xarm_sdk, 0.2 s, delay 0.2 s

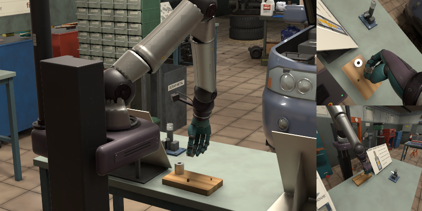R 464 31 950, -43 -2 -90, 80 45 -39, 18, tips 15 28 125, 22 59 126, 4 62 126, -13 54 122, -28 55 109. Base. Camera -969 -989 1619, 75 61 -27, 63 -78 -2
arm.set_servo_cartesian([463.7, 30.6, 950.4, -156.6, -10.4, 115.1])
arm.set_gripper_position(155)
arm.move_thumb(14.8, 27.9, 124.6)
arm.move_index(21.8, 59.2, 126.3)
arm.move_middle(3.7, 61.7, 125.8)
arm.move_ring(-12.6, 53.8, 122.0)
arm.move_little(-28.0, 55.2, 108.7)
base.move(0.0, 0.0, 0.0)

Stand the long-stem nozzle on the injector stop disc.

arm.set_servo_cartesian([468.9, 49.1, 974.9, -137.3, -15.9, 107.2])
arm.set_gripper_position(27)
arm.move_thumb(16.7, 43.5, 120.6)
arm.move_index(20.7, 48.3, 122.4)
arm.move_middle(4.1, 56.7, 123.8)
